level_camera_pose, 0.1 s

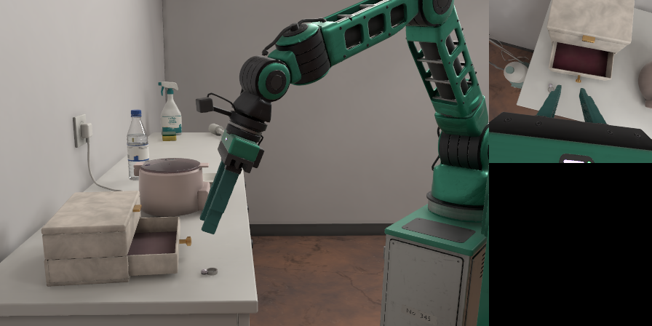R -64 276 745, -36 93 -6, -15 0 99, 46. Camera 349, 0 22 98, 100 0 0
R484569436464593494485500599046

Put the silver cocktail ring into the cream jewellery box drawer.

R485568432480598496484500599046
